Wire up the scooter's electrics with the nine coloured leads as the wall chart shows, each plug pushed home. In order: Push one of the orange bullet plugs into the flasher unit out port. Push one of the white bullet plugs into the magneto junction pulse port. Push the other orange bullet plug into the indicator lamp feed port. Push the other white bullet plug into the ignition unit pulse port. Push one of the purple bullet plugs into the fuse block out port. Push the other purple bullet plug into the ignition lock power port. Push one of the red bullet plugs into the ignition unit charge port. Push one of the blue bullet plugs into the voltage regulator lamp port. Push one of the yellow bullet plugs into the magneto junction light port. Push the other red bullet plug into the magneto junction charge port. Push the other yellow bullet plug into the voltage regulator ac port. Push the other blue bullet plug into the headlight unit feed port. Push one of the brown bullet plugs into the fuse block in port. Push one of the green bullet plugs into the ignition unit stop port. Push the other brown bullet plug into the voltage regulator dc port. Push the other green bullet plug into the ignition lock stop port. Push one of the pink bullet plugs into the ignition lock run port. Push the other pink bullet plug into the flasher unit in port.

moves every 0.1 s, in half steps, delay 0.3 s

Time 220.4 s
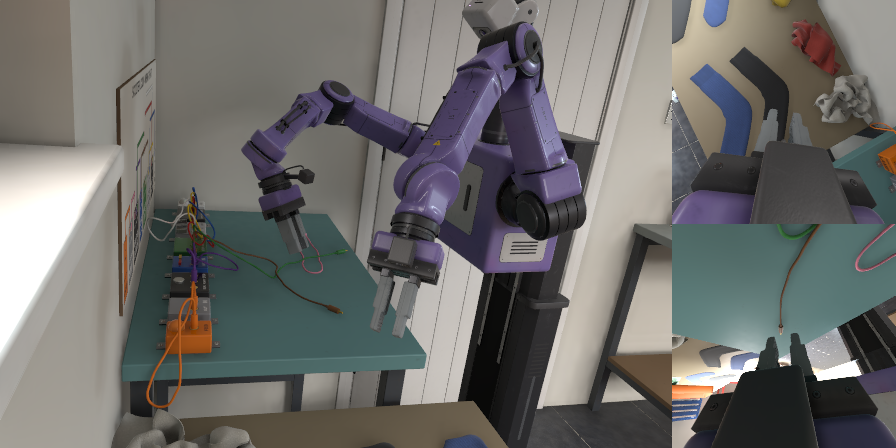C518 R493610520546586478546499589020e501539606 L525594414480584450408501538020e574499499

R525552482e490546502
R515534491e494528501
Re497516500
hold
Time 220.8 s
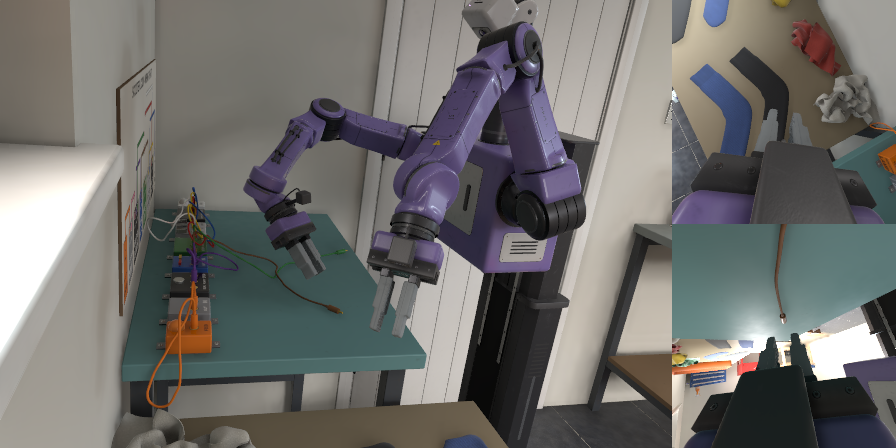C518 R502619513559571461557498582020e497550609 L525594414480584450408501538020e574499499

R501502498
hold
hold
hold
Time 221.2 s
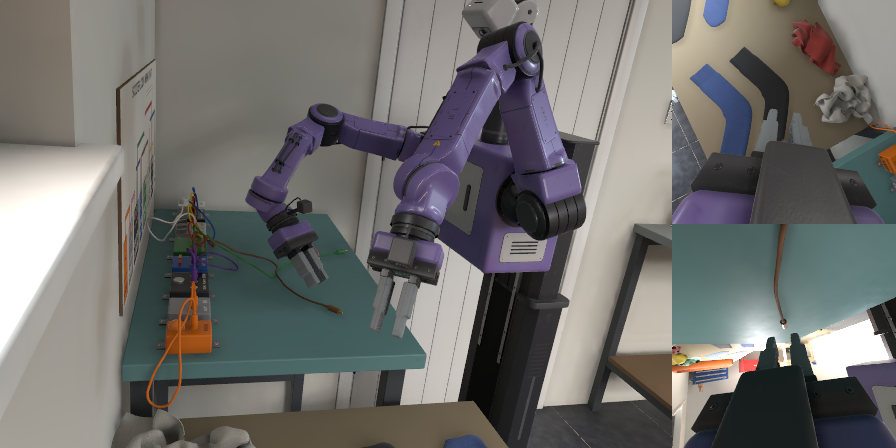C518 R503622513559570460558499582020e497554609 L525594414480584450408501538020e574499499

R519510490
R536522478499502502500
R548538469500502503500
R548548469
R536548478500502503500
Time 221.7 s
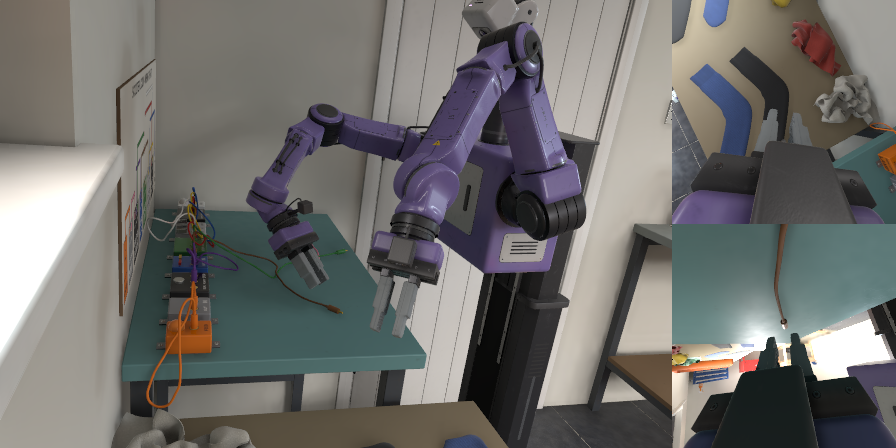C518 R504623512559570459558499582020e497554609 L525594414480584449408501538020e574499499

R521542486
R509526495
hold
hold
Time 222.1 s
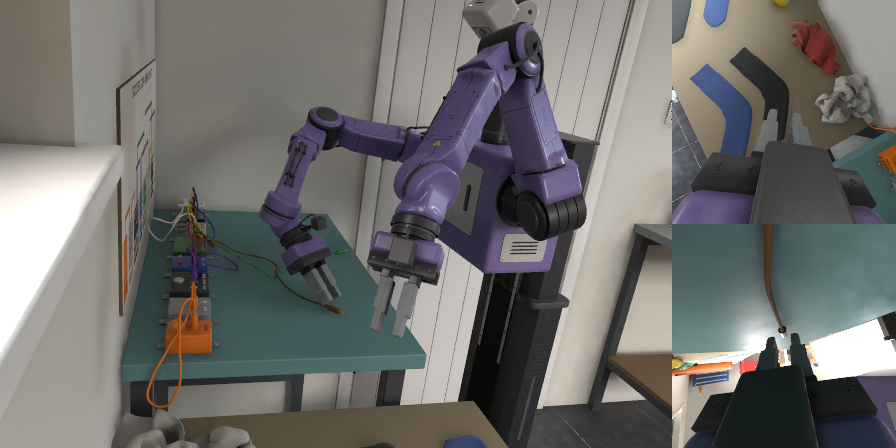C518 R511630507558571459558499581020e497555605 L525594414480584450408501538020e574499499

hold
hold
R500500500500500500480
hold
hold
